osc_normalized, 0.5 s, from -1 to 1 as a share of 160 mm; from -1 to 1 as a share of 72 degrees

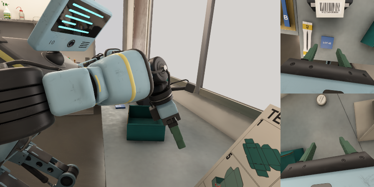R 628 -261 108, 43 0 -90, 2 -100 1, 78. L 411 284 102, 8 0 -100, 14 -99 2, 62. Base. Camera 497 -709 351, 3 97 -25, 100 -2 5

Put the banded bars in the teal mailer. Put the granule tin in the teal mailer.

[0.682, -0.033, -0.045, 0.002, 0.006, 0.001, -0.42, -0.407, 0.433, -0.046, -0.001, 0.054, 0.016, -0.13, 0.000, 0.000, 0.000]
